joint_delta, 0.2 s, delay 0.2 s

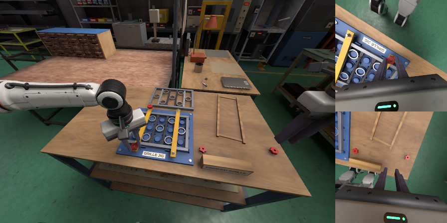R joints 79 76 -58 119 -82 109 43, 360 -361 1026, 0 0 -100, 0 -100 0, 28. L joints 94 44 -98 121 89 -84 -69, 375 155 909, 0 0 -100, -56 83 0, 28. Torso joints 364. Base. Head 3 45. Camera 151 4 1336, 71 4 -70, 5 -100 0

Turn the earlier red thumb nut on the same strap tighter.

L499501501500500499527510 B500500500
